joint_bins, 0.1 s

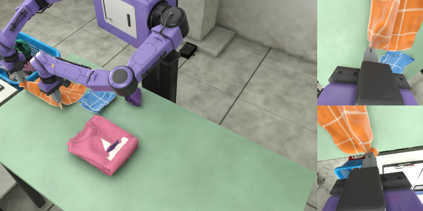R joints 52 56 121 99 -73 -112 -25, 507 -293 888, 0 0 -100, 99 16 0, 2. L joints 68 4 97 78 -77 -110 25, 469 -75 876, 0 0 -100, -99 -12 0, 2. Torso joints 782. Base. Camera 815 829 1835, -48 -43 -76, -66 75 0

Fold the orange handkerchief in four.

128 128 128 128 128 128 128 0 128 128 128 128 128 128 128 3 128 128 128 128
